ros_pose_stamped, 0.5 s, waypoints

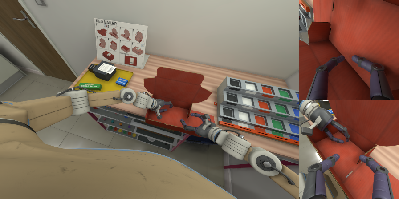R 366 -101 972, 54 60 -59, 74 -67 0, 51, tips 0 -33 146, 0 35 147. L 430 12 903, 38 -56 -73, -41 61 -68, 18, tips 0 15 143, 0 -19 146. Base. Head 17 57. Camera 76 20 1531, 52 16 -84, 29 -96 0
right_pose: {position: {x: 0.3661, y: -0.1013, z: 0.9720}, orientation: {x: -0.814, y: -0.361, z: -0.415, w: 0.187}}
right_gripper: {position: 0.0514}
right_thumb: {thumb_x: 0.0000, thumb_y: -0.0334, thumb_z: 0.1462}
right_index: {index_x: 0.0000, index_y: 0.0345, index_z: 0.1466}
left_pose: {position: {x: 0.4303, y: 0.0116, z: 0.9030}, orientation: {x: -0.271, y: 0.891, z: -0.347, w: 0.110}}
left_gripper: {position: 0.0175}
left_thumb: {thumb_x: 0.0000, thumb_y: 0.0149, thumb_z: 0.1428}
left_index: {index_x: 0.0000, index_y: -0.0193, index_z: 0.1461}
base: {forward: 0.0000, left: 0.0000, turn_left: 0.000}
head: {pan: 0.299, tilt: 0.999}

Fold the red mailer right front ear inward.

right_pose: {position: {x: 0.2827, y: -0.1532, z: 0.9620}, orientation: {x: -0.844, y: -0.365, z: -0.362, w: 0.156}}
right_gripper: {position: 0.0513}
right_thumb: {thumb_x: 0.0000, thumb_y: -0.0334, thumb_z: 0.1464}
right_index: {index_x: 0.0000, index_y: 0.0343, index_z: 0.1467}
left_pose: {position: {x: 0.4269, y: 0.0142, z: 0.8871}, orientation: {x: -0.271, y: 0.893, z: -0.342, w: 0.107}}
left_gripper: {position: 0.0589}
left_thumb: {thumb_x: 0.0000, thumb_y: 0.0567, thumb_z: 0.1484}
left_index: {index_x: 0.0000, index_y: -0.0193, index_z: 0.1460}
